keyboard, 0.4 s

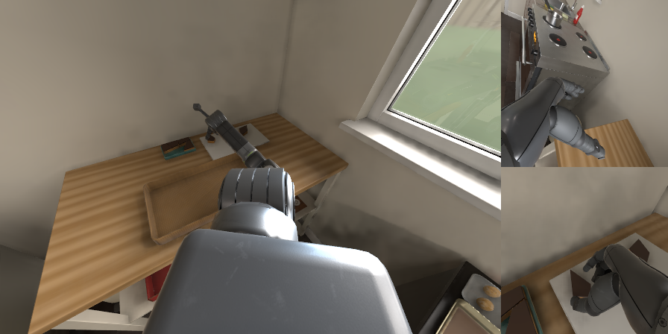R -195 501 734, -50 84 21, 38 0 93, 32, tips 15 14 124, 15 79 125, 7 43 74, -10 41 66, -22 39 60. L -438 257 -55, -34 36 87, 91 -12 41, 96, tips 15 12 123, 21 -106 124, 4 -106 125, -13 -107 122, -28 -104 102. Base. Head -82 45. Camera 558, 2 71 70, 100 -2 0

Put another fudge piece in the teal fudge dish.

R> a1 f19
